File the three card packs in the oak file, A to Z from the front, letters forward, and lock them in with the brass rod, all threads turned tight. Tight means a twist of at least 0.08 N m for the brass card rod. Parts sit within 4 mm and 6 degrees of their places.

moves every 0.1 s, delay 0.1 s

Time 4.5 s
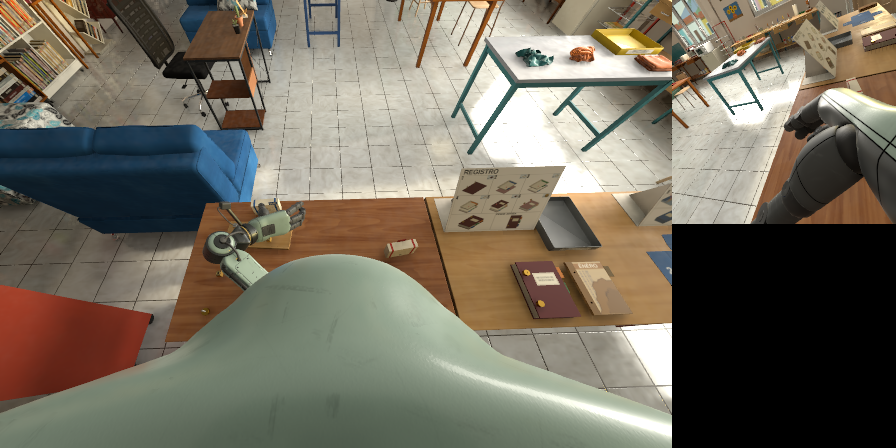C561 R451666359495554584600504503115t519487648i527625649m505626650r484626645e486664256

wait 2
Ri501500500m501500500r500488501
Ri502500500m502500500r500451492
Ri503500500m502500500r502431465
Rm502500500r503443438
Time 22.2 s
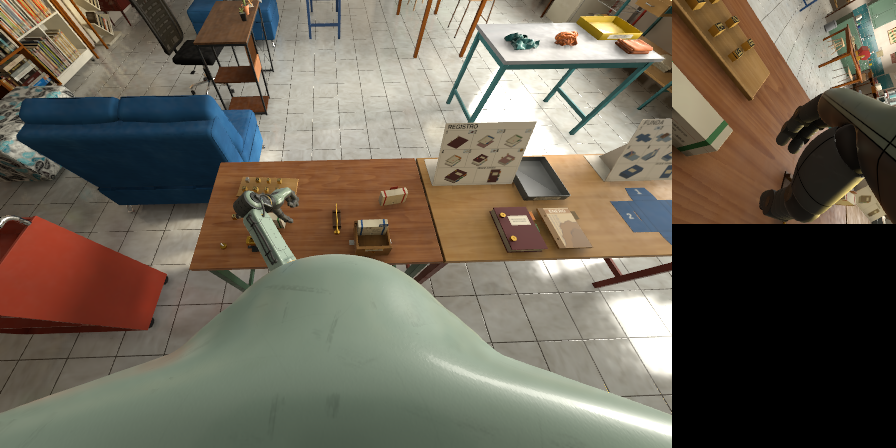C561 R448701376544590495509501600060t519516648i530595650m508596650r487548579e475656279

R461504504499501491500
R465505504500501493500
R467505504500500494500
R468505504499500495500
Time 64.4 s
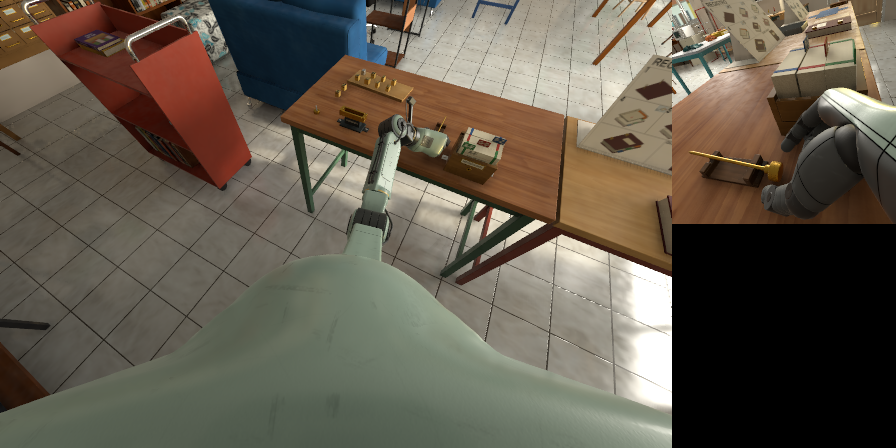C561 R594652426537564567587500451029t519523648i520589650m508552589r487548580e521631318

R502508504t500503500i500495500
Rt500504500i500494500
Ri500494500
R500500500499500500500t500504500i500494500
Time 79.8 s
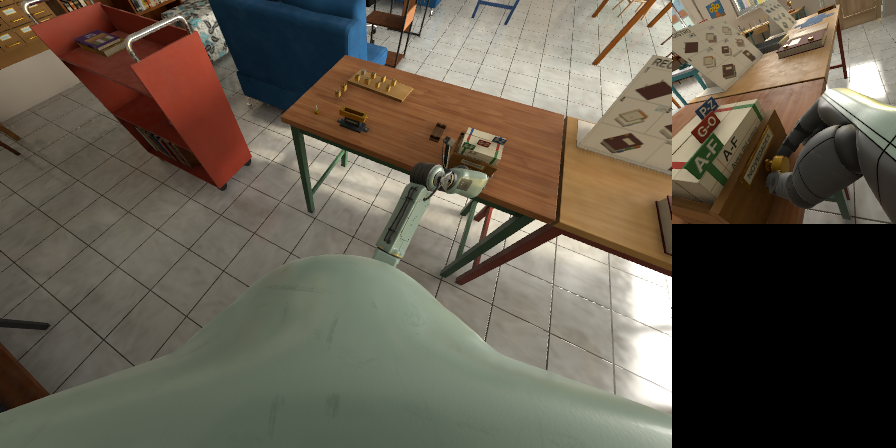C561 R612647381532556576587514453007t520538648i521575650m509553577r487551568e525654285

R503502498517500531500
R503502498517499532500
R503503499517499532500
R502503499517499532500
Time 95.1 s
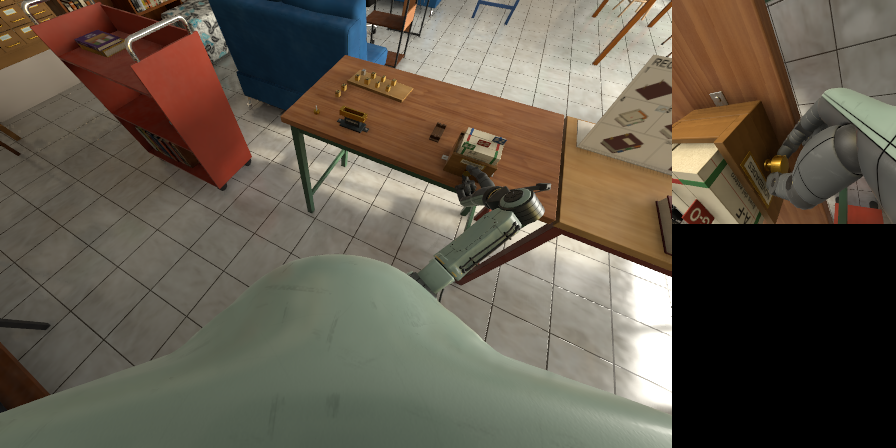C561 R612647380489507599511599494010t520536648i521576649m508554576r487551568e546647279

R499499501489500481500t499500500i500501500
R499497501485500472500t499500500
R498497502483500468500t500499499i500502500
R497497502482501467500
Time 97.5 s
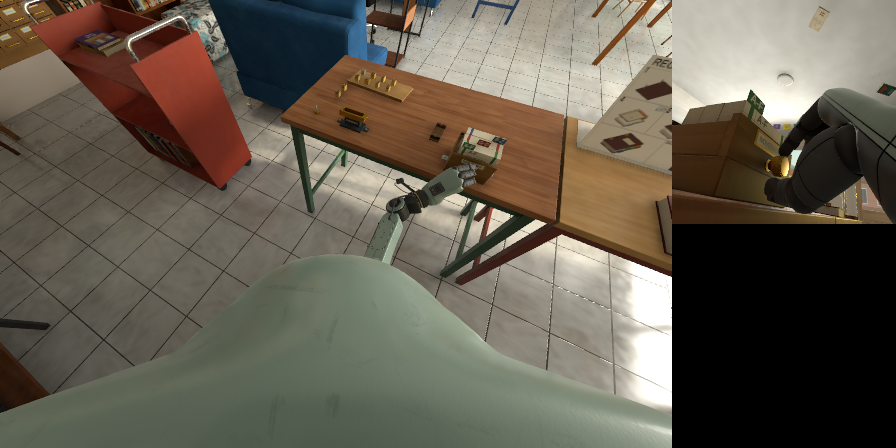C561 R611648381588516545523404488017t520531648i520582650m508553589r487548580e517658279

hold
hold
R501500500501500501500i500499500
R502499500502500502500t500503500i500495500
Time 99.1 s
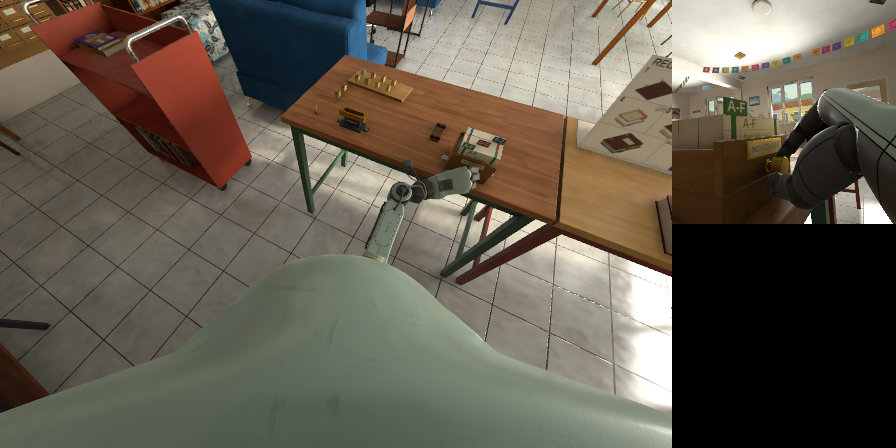C561 R611647381572543555567436463007t520537648i521574650m508552584r487548574e516658280

R502499498513500525500m500500496r500501497
R502499498514500527500
R503499498515500528500t501517495m500500497r500501497
R503500498515500529500
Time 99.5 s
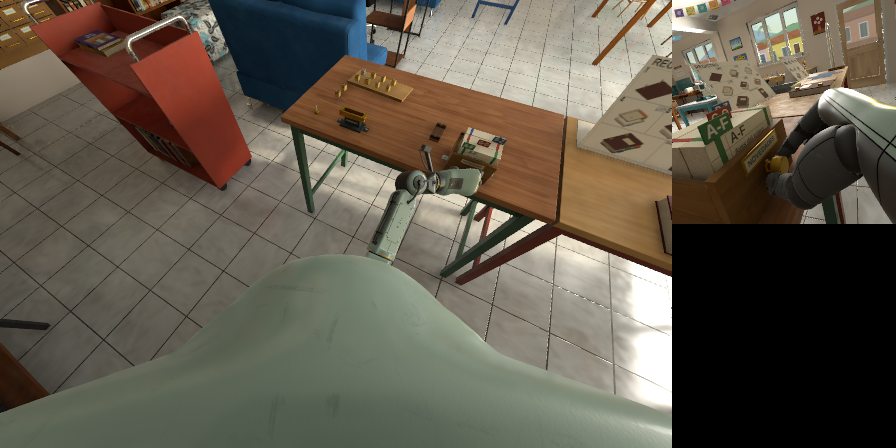C561 R612647381549555567586480453007t520537648i521574650m509552579r487549570e520655283

R503500498515500530500m500501498r500501498
R503501498516500531500
R503501498517499531500m500501499r500502499
R503501498517499531500
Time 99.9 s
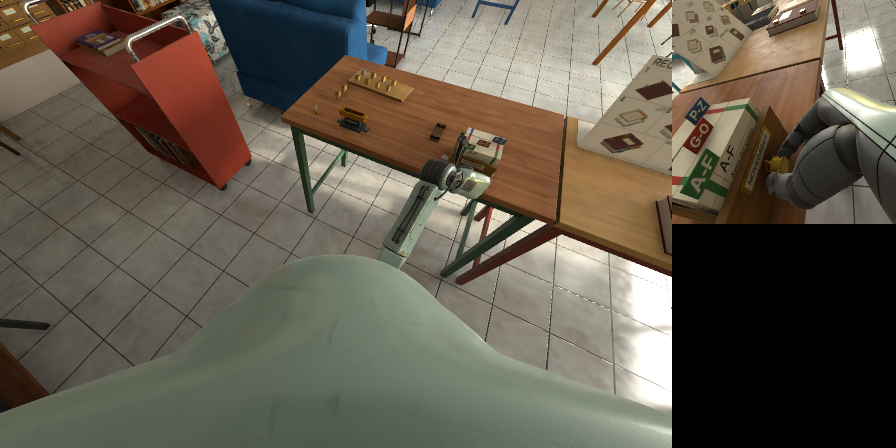C561 R612647381524554581583532454008t520537648i521574650m509553576r487550568e529652285

R502502499516499532500
R502503499517499532500
R502503499517499531500
R502503499517499531500
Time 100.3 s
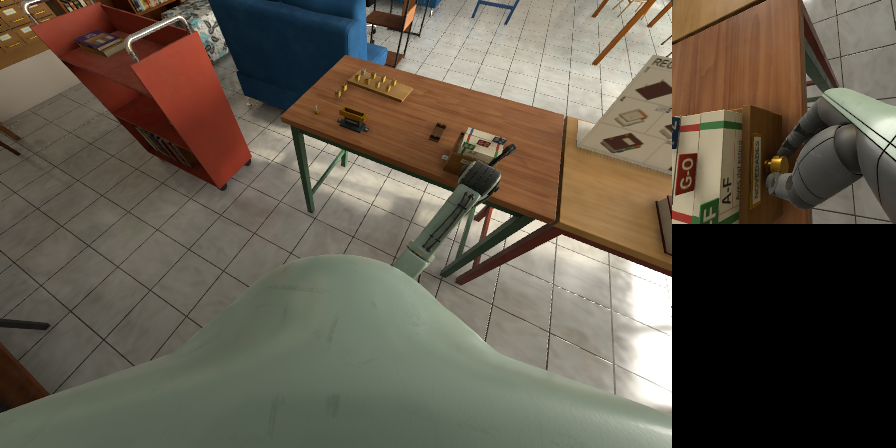C561 R612647381503539592561572467008t520536648i521574650m509554576r487552567e537650284

R501504499517499532500
R501504499518500533500
R501503499514500526500
R500501499507499512500
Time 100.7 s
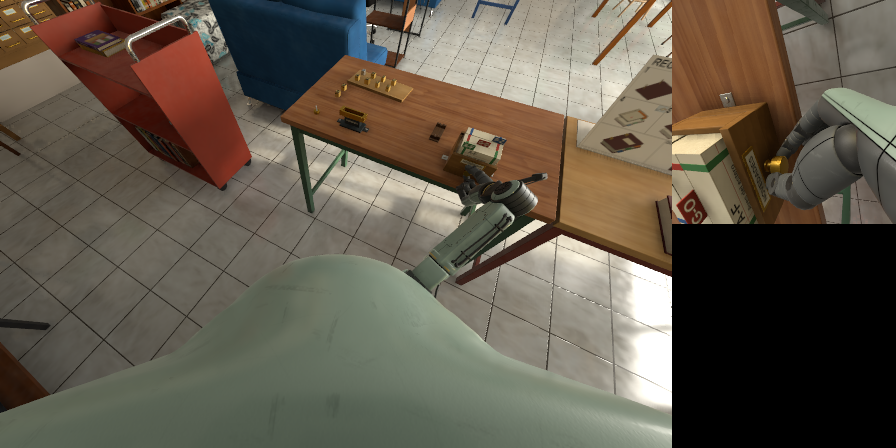C561 R612648381490508599513599493008t520536648i521574650m509554576r487552567e546648279

R500500500
hold
hold
R499499500499500498500t500509497i501490497
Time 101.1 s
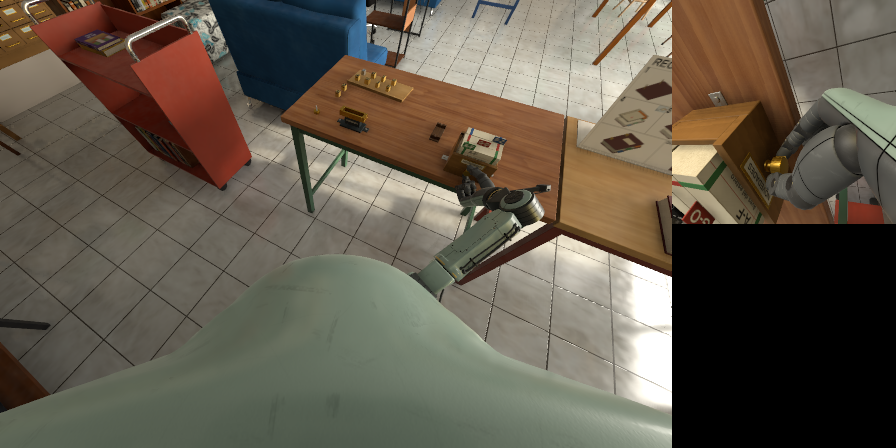C561 R612648380489504599507600497008t520536648i521574650m509554576r487552567e547647278

R499499500497500496500t499500500i500499500
R499499500496500494500t500499500i500501500
R498498500495500491500
R498497500490500481500t500499500
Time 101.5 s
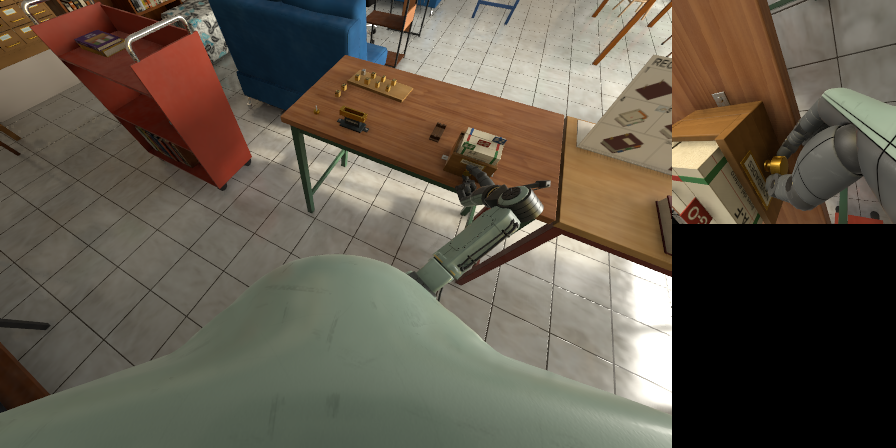C561 R612647380489511599517598491011t520535648i521576651m509554576r487552567e546648279

R499496501484500471500t500499500i500500499
R498496502482500468500t500495500i499505500m500500501r500500501
R498496502483501468500i499507499m500500502r500498505
R498497502483501468500t500497500i499505500m499499508r500499506
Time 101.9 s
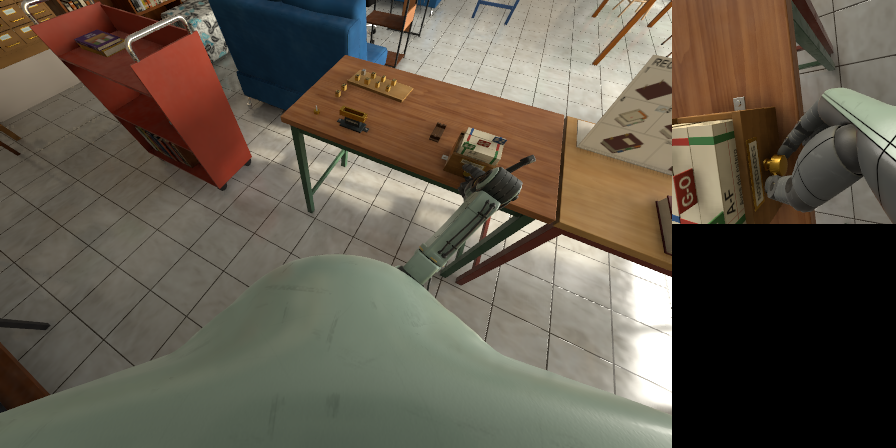C561 R612647380500538593558576469017t520531648i520581650m509554577r487551569e539649284

R497497502482501468500i500502500m499500507r500499506
R496497502483500468500i500499500m500501506r500499506
R496498502483500468500m500501504r500498505
R496499502483501468500r500498504
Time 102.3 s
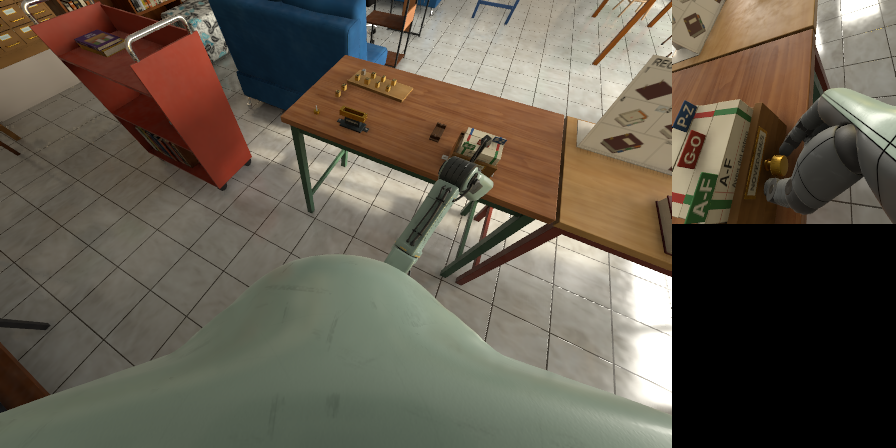C561 R611647380523555580584530455019t520530648i520582650m508554585r487549577e528652285

R496500503483501468500m500500503
R496501503484500469500
R497501502485500470500m500500502r500500501
R497501502485500471500m500499502
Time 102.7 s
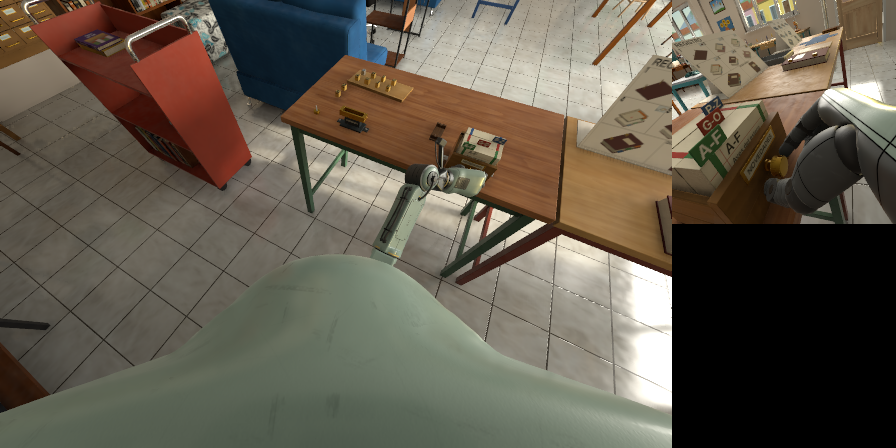C561 R611647381550557566586478454019t520530648i520582650m508553588r487548579e520656283

R496502502485500472500
R497502502487500474500
R497503502488500475500
R498503502488500476500
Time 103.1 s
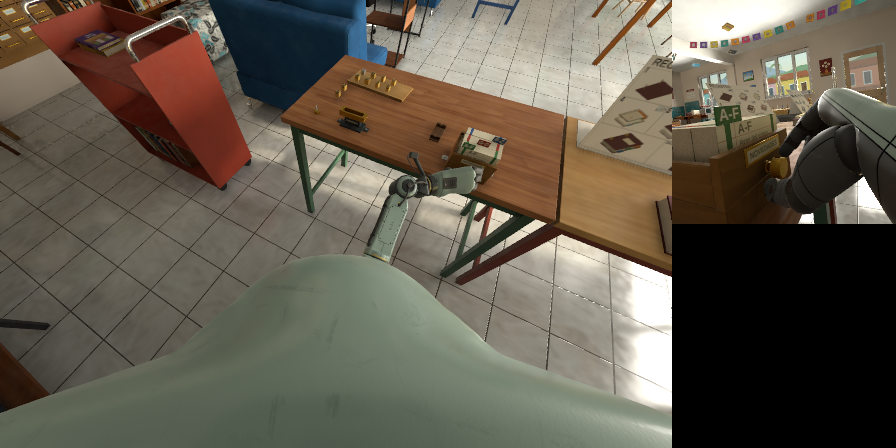C561 R611647381571545554569438463018t520530648i520582650m508552589r487548580e516658280

R498503502488499477500
R498504502488499477500
R499504501488500477500
R499504501488500478500
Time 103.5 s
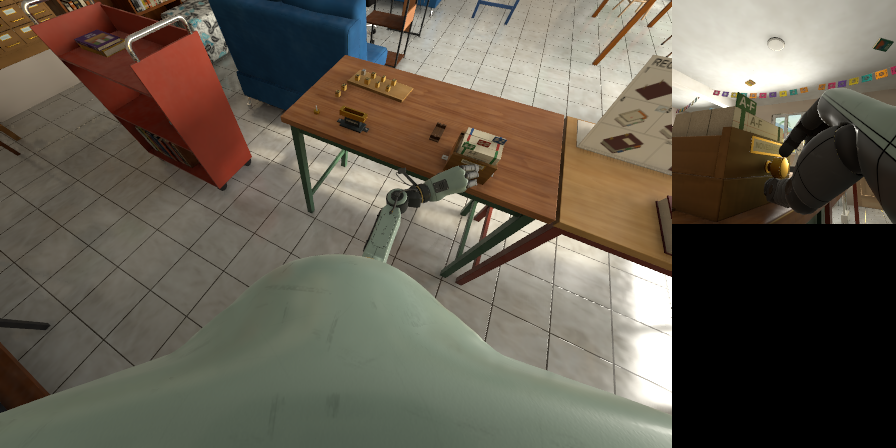C561 R611647381584527547542412477018t520530648i520582650m508552589r487548580e516658279

R499503501488499478500
R499503500490499482500
R500502500495499490500
hold
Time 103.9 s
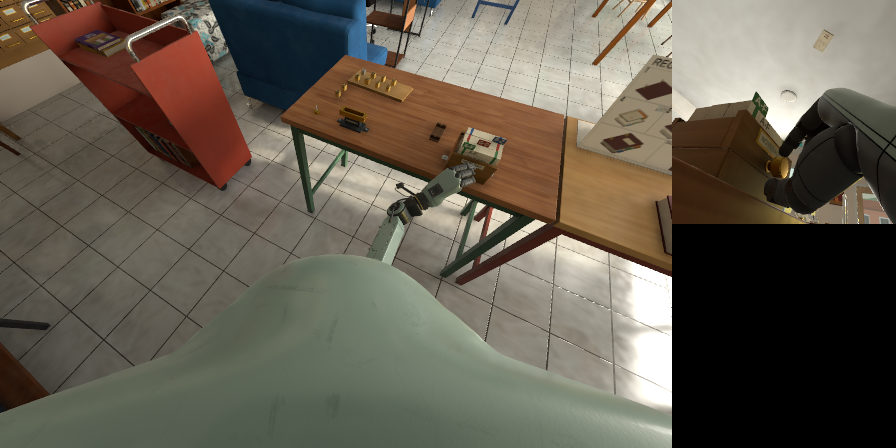C561 R610647381588512545518402490018t520530648i520582650m508552589r487548580e517658279

R500500500500500500500
R500500500
hold
Rt500502500i500498500
R501500500501500502500t500504500i501496500
R501500500502500503500
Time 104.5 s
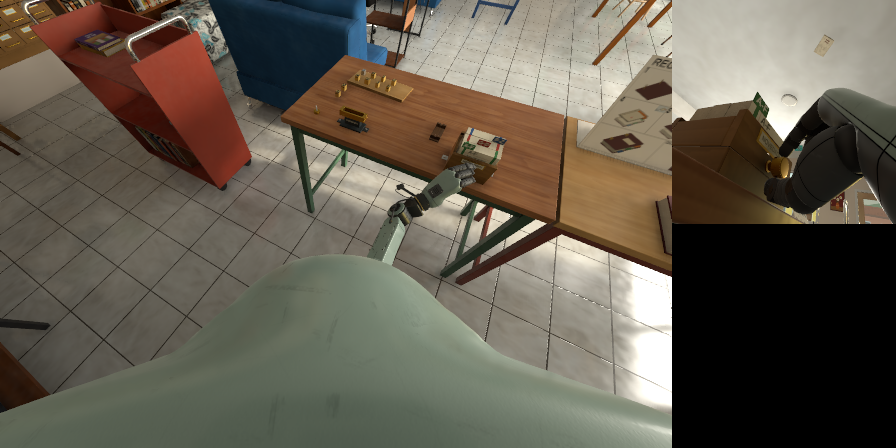C561 R611647381588512545518402491017t520530648i520582650m508552589r487548580e518658279

R500499500502500503500t499504500i500496500
R500499500502500503500t500503500i500496500
R500500500503500505500t500503500i500496500
R501499500505500509500t500499500i500499500
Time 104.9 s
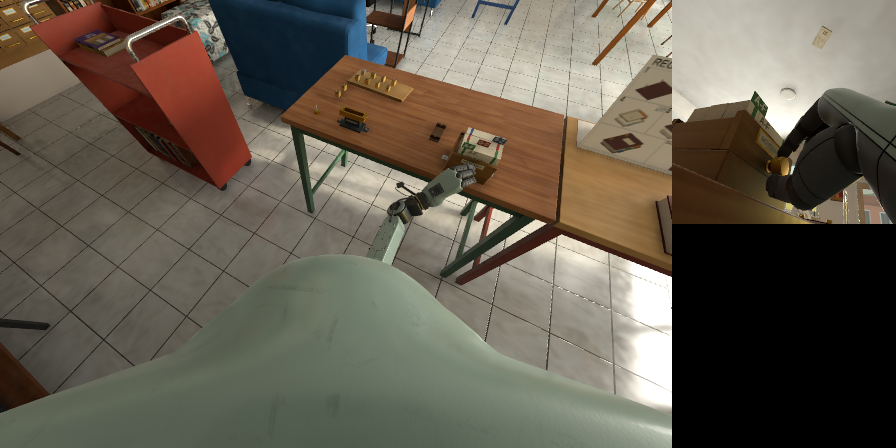C561 R611647381588515546524404487010t520535649i521577650m508552589r487548580e517658279

R501498499508500515500t501505498i501494498m500500499r500500499
R501498499511500520500t501513497i502487496m500500496r500500496
R501498499512500522500t502519495i503482494
R501498499511500522500m500500496r500500496
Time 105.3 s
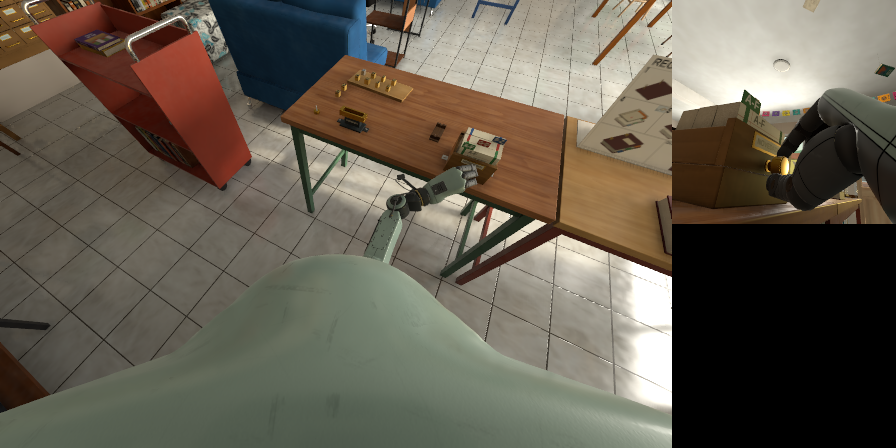C561 R611647381583527549542413476009t520536648i521575650m508553588r487548578e516658279

R501498499511500522500i503482494m500500496r500500497
R501498499512501523500m500500496r500500497
R502498499513501524500m500500496r500501497
R502498498513500524500m500500496r500501497
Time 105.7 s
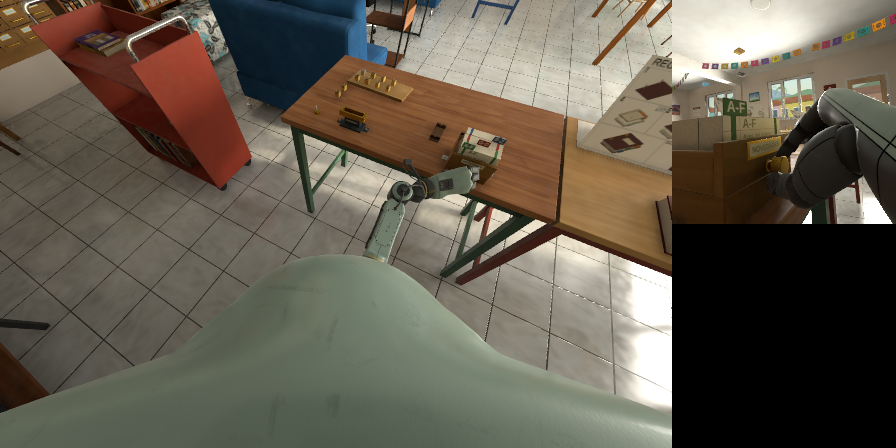C561 R611647381569546556571442461007t520537648i522575650m508553582r487548573e516657281

R502498498513500525500
R503499498514500527500m500500497r500501497
R503499498515500529500
R503499498516500530500m500501498r500501498
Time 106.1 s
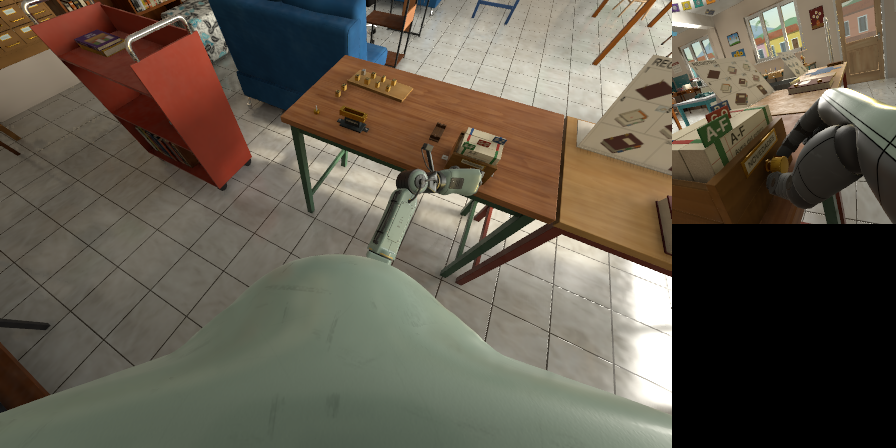C561 R612647381548556568587484453008t520537648i522575650m508553578r487550569e521655284

R503500498517499531500
R503501498517499532500m500501499r500502499
R503501498516500532500
R503502498516500532500
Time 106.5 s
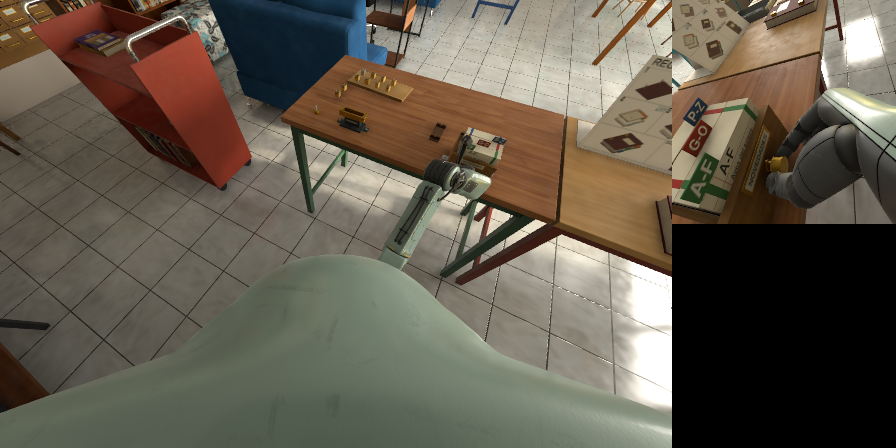C561 R612647381521553582582537456008t520537648i522575650m508554576r487552568e530652285

R503502498517499532500
R502503498517499531500
R502503499517499531500
R502504499517499532500
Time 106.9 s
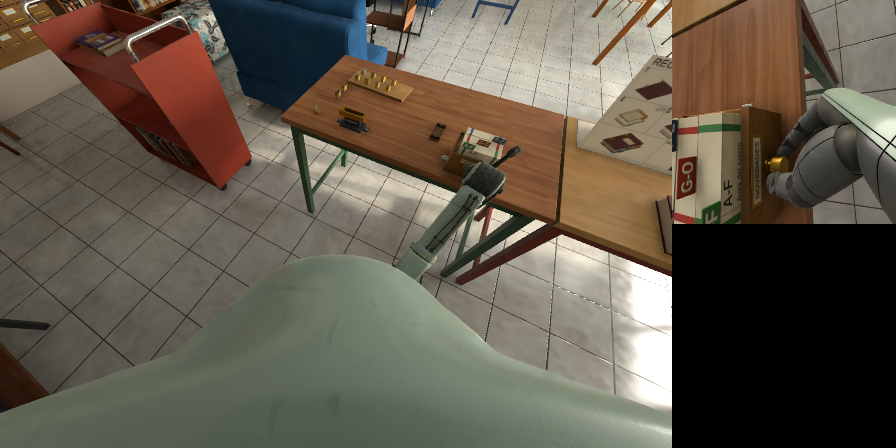C561 R612647381501537593558576469008t520537648i522575650m508554576r487552568e538649284

R501504499517500533500
R501504499517500532500
R500503499511499520500
R500501499504499507500
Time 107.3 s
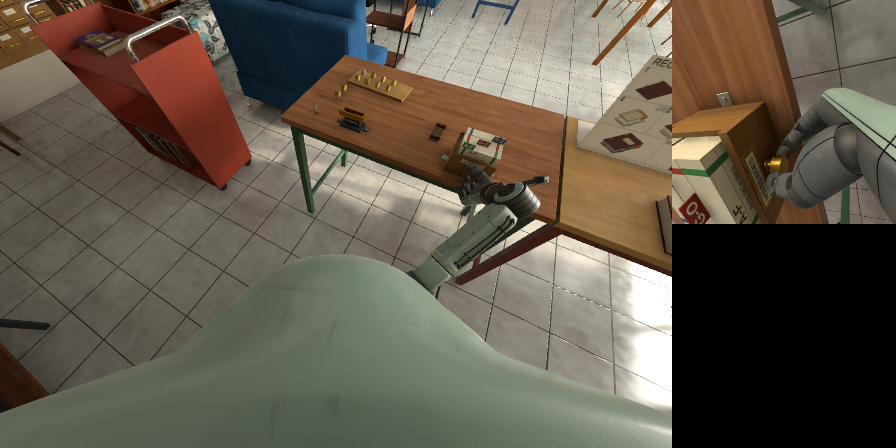C561 R612647381490509599514599493008t520537648i522575650m508554576r487552568e546647279

hold
hold
R499500500499500498500t501510497i501490497
R499500500498500496500t500501500i500499500
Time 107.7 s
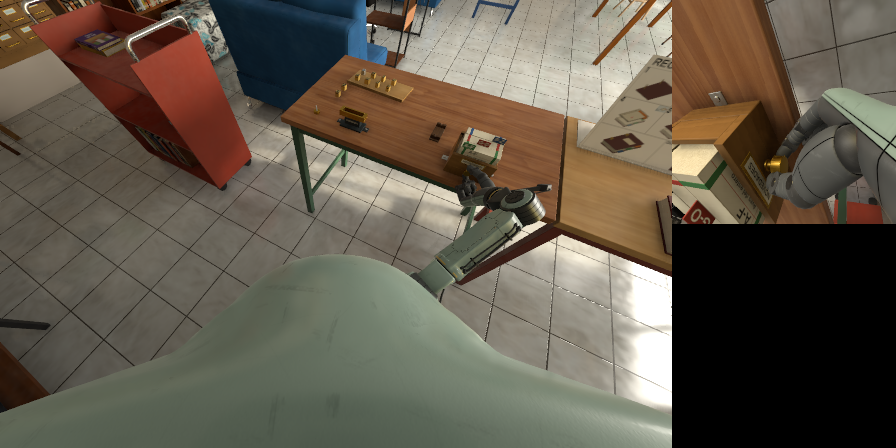C561 R612647380488505599507600496008t520537648i522575650m508554576r487552568e547647278

R498500500496500494500t500499500i500501500
R498500501494500490500
R499499501490500481500t500499500i500500499
R499497501485501472500i500501500
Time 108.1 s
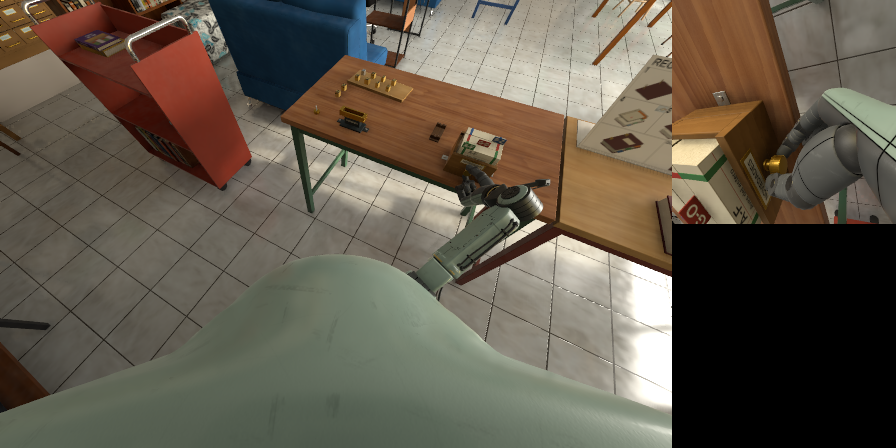C561 R612648381489511599517598491011t520535649i522577650m508554576r487552568e546647279

R498496502482501468500t500497500i500504500
R497496502482501467500t500497499i500503500
R498496502483500468500m500500501r500499501
R497497502483500468500t500498500i499501500m500499506r500498505
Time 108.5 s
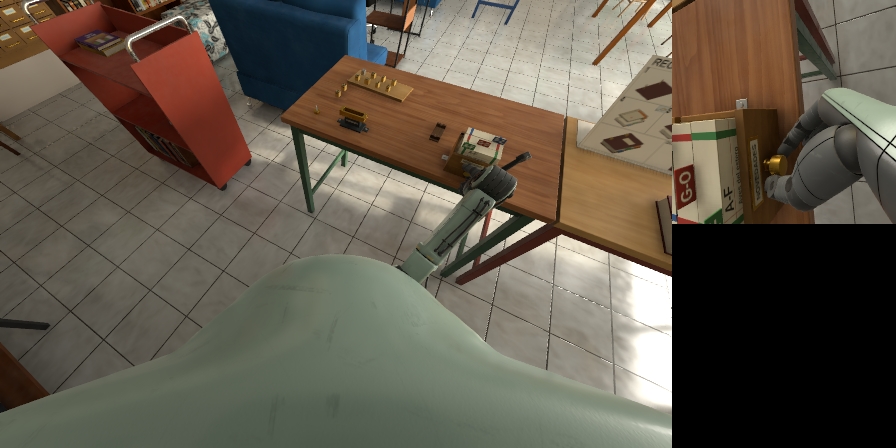C561 R612647380503541591562571467016t520532648i522580650m508554576r487552568e536650284

R497497502483501467500m500500507r500497508
R496498503483501467500i499502501m500500507r500497508
R496499503483501468500m499499506r500499506
R496500502483501468500r500500504
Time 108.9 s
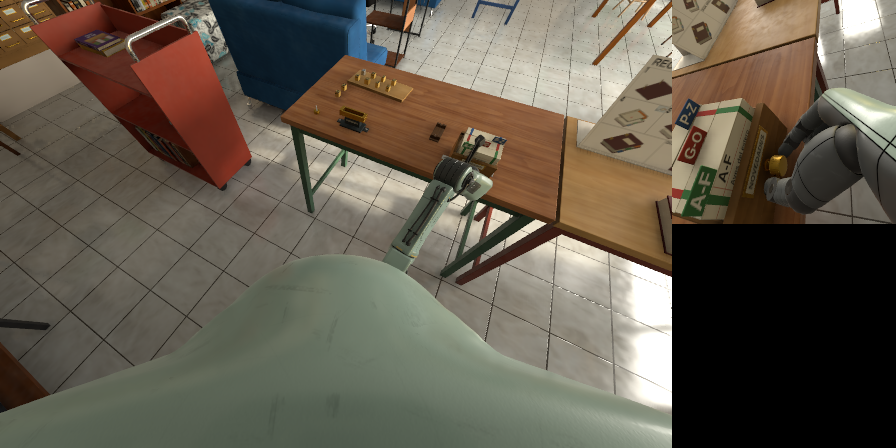C561 R611647381526556578586524454018t520530648i520582650m508553584r487548576e525653285

R497500502484501469500m500499504
R496501503485500470500m500500503
R496501503485500471500
R497502502485500472500
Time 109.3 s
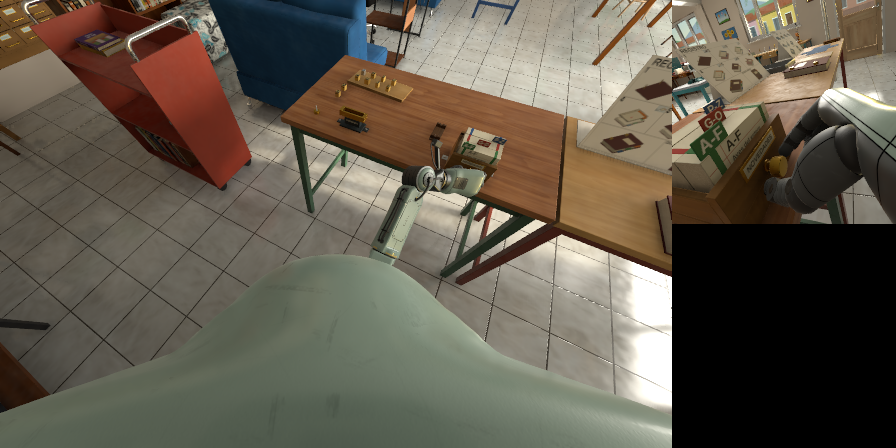C561 R611647381550556566586478454018t520530648i520582651m508552589r487549579e520656283

R497501502487500474500
R497502502487500475500
R497503502487500475500
R498503503488499476500
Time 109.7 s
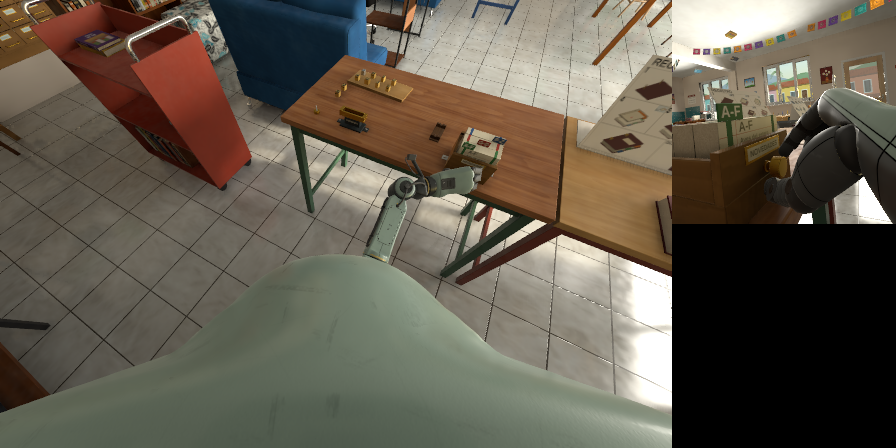C561 R611647381573543553566434464018t520530648i520582651m508552589r487549579e516658280

R498503503488499477500
R498503501488499477500
R499504501488499478500
R499504501488500478500
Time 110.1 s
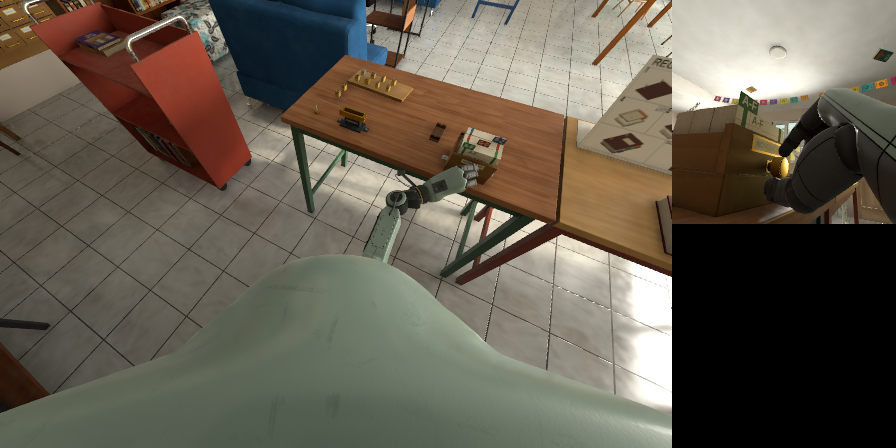C561 R611647381585525547538410479018t520530648i520582651m508552589r487549579e516658279

R499503501490499482500
R500502501495499491500
hold
R500500500t499499500
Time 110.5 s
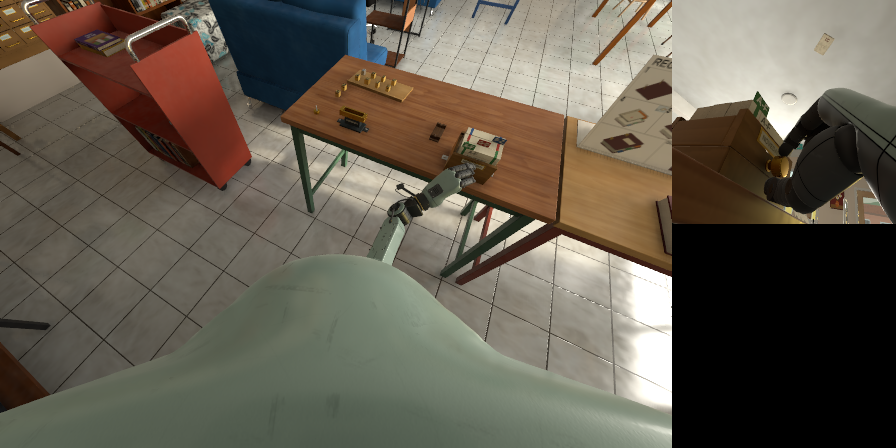C561 R611648381588512545518402490017t520531648i520582651m508552589r487549579e518658279

hold
Rt499502500i500495499
R500500499501500501500t500504500i500493499
R501499499502500502500i500494500
R500499500502500503500t500504500i500499500
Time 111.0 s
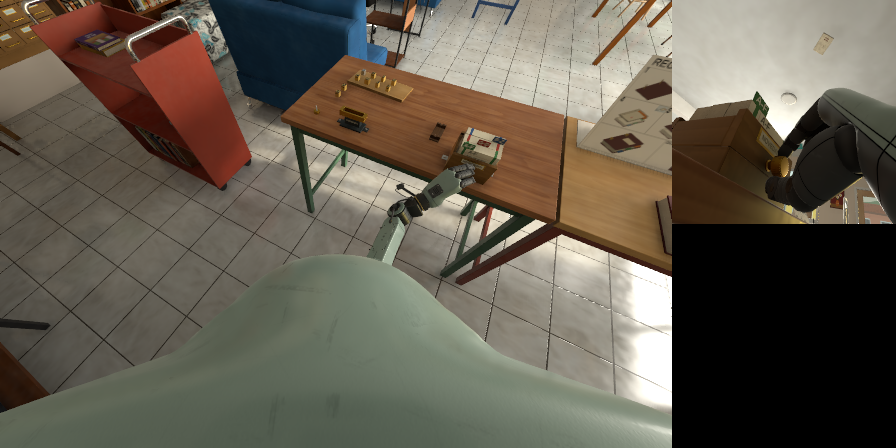C561 R611647381588513545520403489011t520534648i521577650m508552589r487549579e518658279

R500500500502500504500t500503500i500502500
R500500500503500505500t500503500
R500498500505500509500t500499500i500499500
R501497499509500516500t501505499i501492499m500500499r500500499
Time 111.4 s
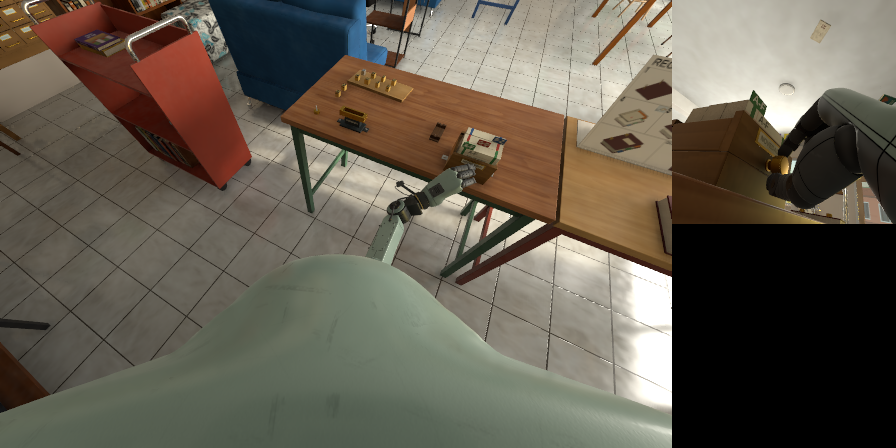C561 R611647381587519546529406484010t519536649i521579650m508552589r487549579e517658279

R501497499511500520500t501513496i502486496m500500496r500500496
R501497499511500521500t502519494i503482494
R501498499512500522500m500500496r500500496
R501498499512500523500t502519495m500500496r500500497
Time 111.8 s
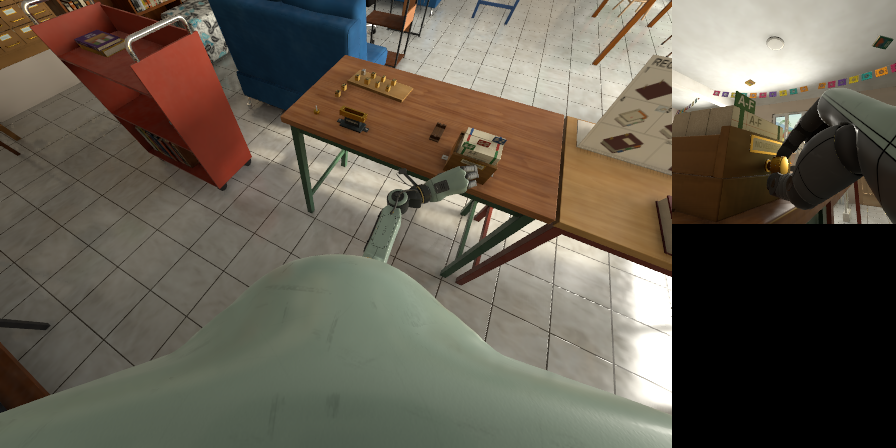C561 R611647381577536552557424469007t519537648i522575649m508552585r487549575e515658279

R501498499512500523500t502518495m500500496r500500497
R501498498512500523500m500500496r500501497
R502498498513500524500
R503498498513500526500i502483495m500500496r500501497
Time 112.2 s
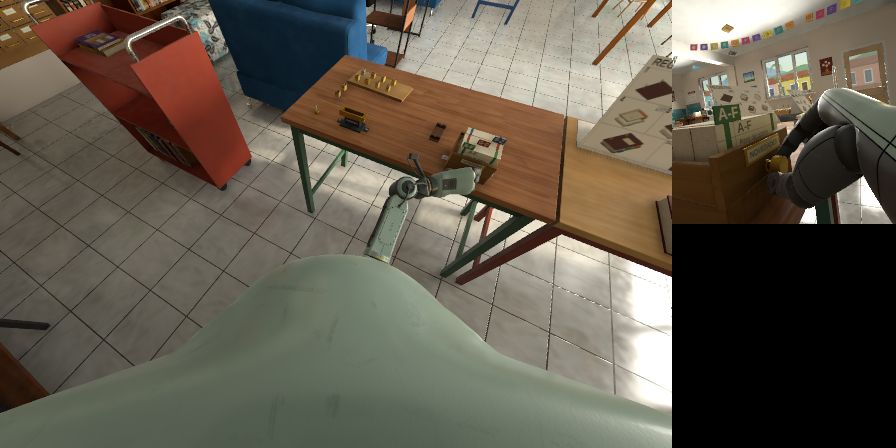C561 R611647381561550561579456457007t519537648i522575650m508553580r487550571e517657281

R503499498514500528500
R503499498515500529500m500501497r500501497
R503500498515500529500
R503500498516500530500
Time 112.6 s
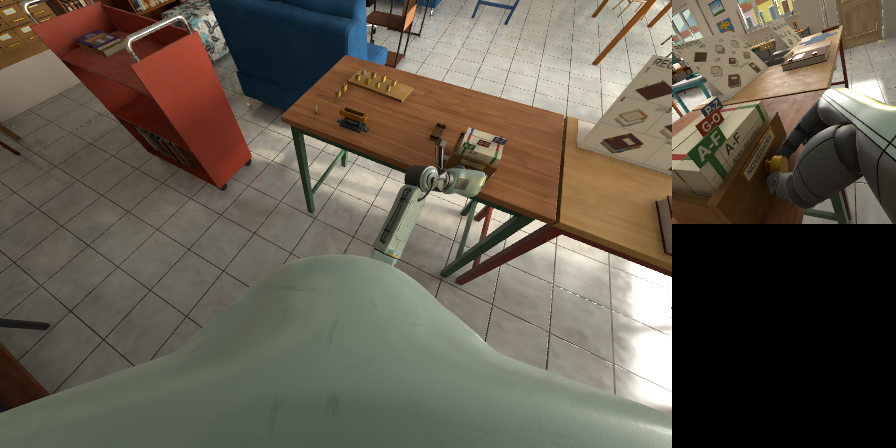C561 R612647381541557572588497452008t519537648i521575650m508553577r487551568e521655284

R503501498516499531500
R503502498517499532500
R503502498517499532500
R503503498516499532500
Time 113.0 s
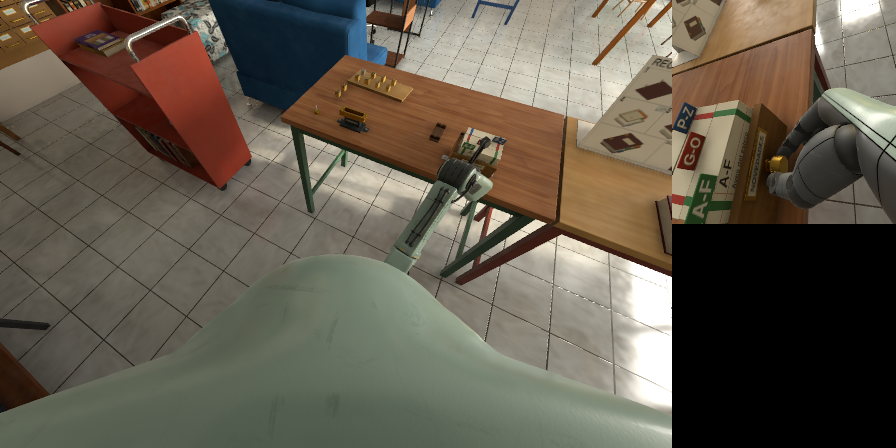C561 R612647381512547588574555461008t520537648i521575650m508554576r487551568e533651285

R502503498516499532500
R502504499517500532500
R502504499517500532500
R501505499517499532500
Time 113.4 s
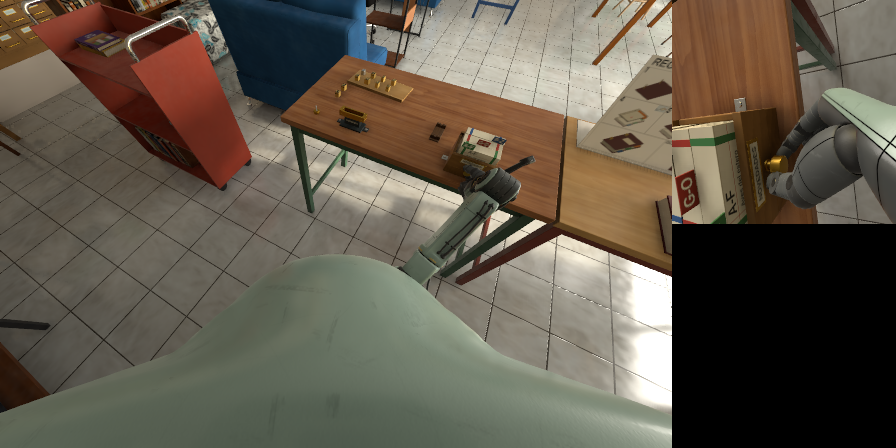C561 R612647381496527596543588477008t520537648i521575650m508554576r487551568e540649283

R501505499517499531500
R500503499511499520500
R500501500504500508500
hold
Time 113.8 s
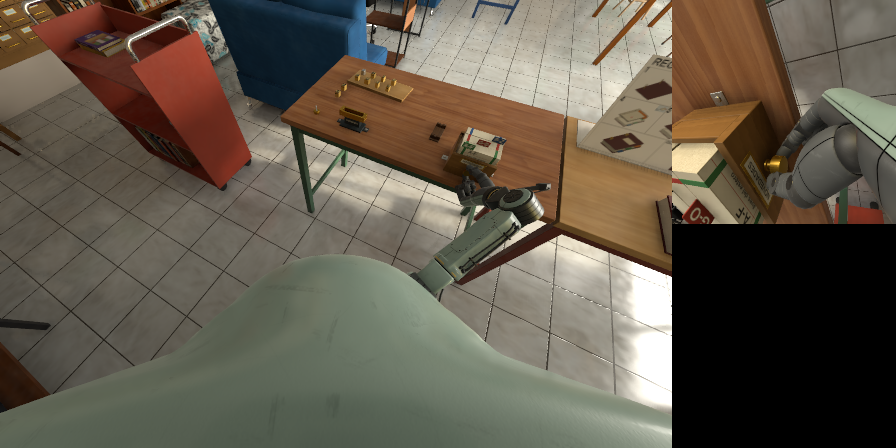C561 R612647380489504599507600496008t519537648i521575650m508554576r487551568e547647278

hold
R499501500499499498500t502515496i502487496r500501500
R498501500498499496500t501506499i501495499
R498500500497500494500t499500500i500501500r500499500
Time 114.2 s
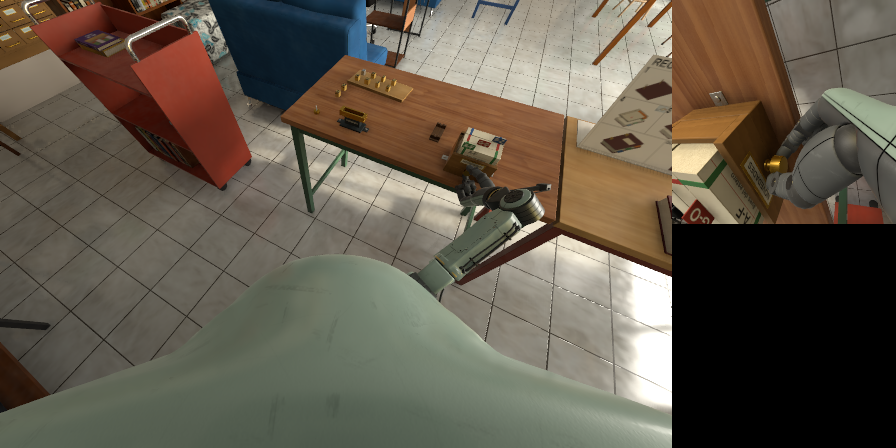C561 R612647380488506599509599496008t520537649i521575650m508554576r487551568e547647278

R499499501495500490500t499500500r500499500
R499498501489500480500t499500500
R498497501484500472500t500499500i500501500
R497496502483501468500t500498499i499503500
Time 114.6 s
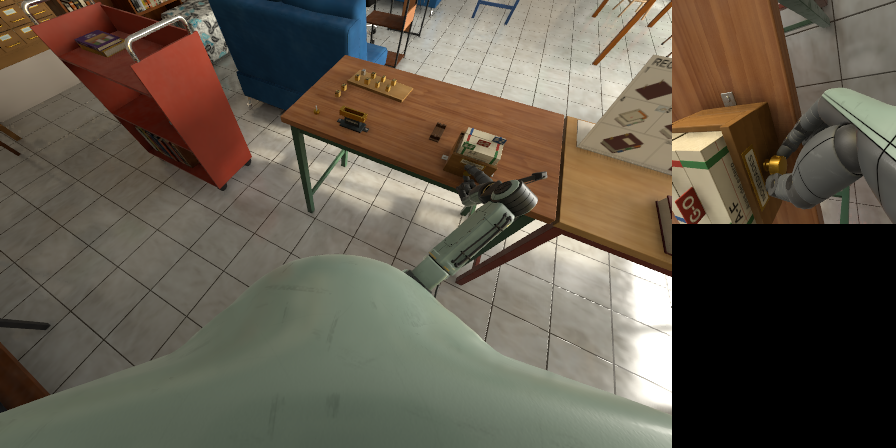C561 R612648380492524597537591481011t519535649i521577650m508554576r487551568e543648281

R498496502483501468500t500495499i499505500m500500502r500499503
R498496502483501468500t500496500m500499506r500499506
R497497502483501468500m500499504r500498507
R497498502483501468500m500499508r500499507
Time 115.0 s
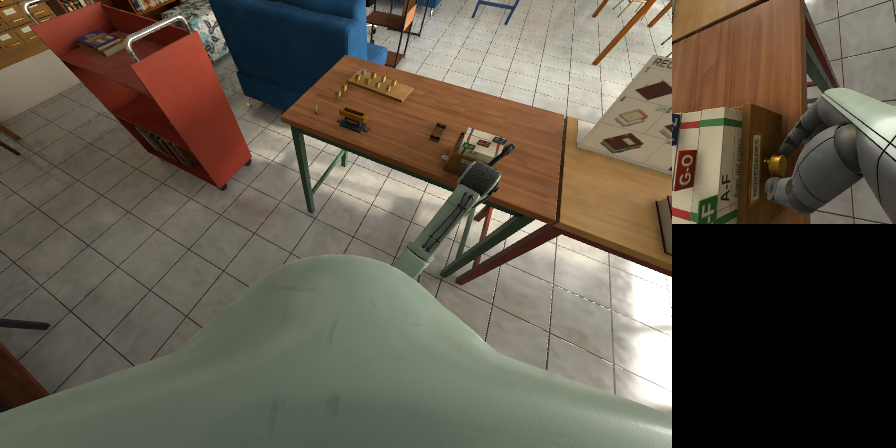C561 R611647381510548587574555461018t519530649i520582650m508553581r487549573e533651285

R497498502483501468500r500499506
R497498502488500477500m500500506r500500504
R498499501495500490500
Rm500501503
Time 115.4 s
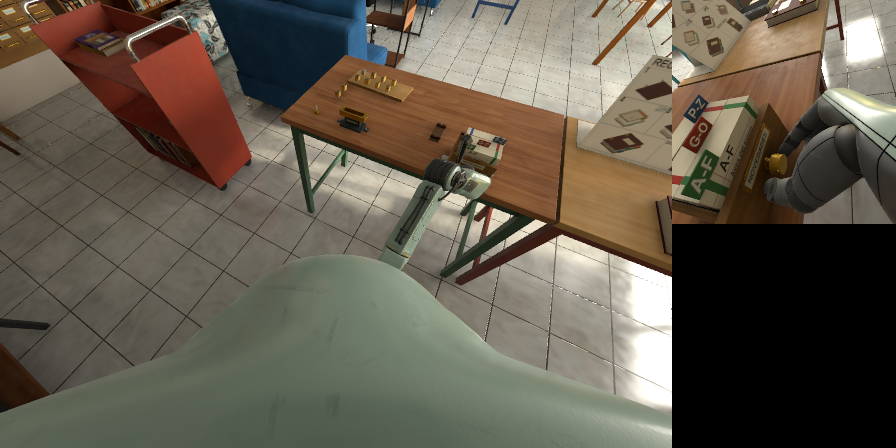C561 R611647381527556578586522455018t519530649i520582650m508552588r487548579e527653285

hold
Rt500501500
R500499501501501501500t500504500i500496500
R501499501502501502500t500505500i500495500
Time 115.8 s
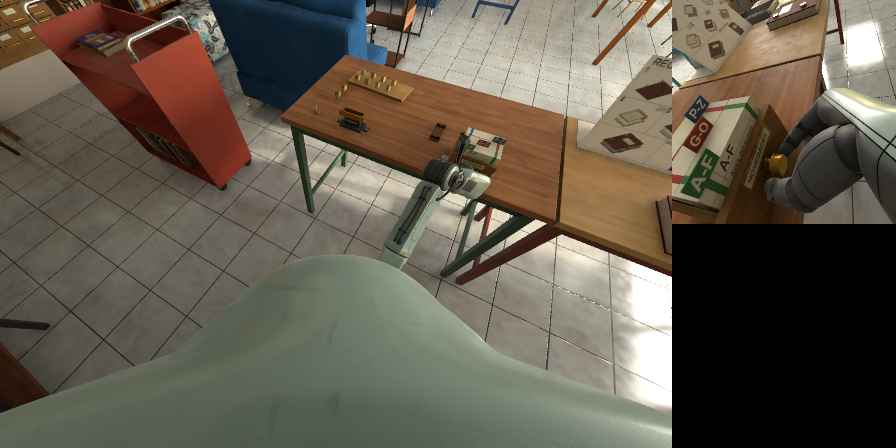C561 R611647381528556578586522454016t519532649i520581650m508553590r487548579e526653285

R501500500502501502500t500505500i500495500
R501500500502500503500t500504500i501495500
R500500500502500505500t500504500i500499500
R500500500503500506500t500501500i500498500
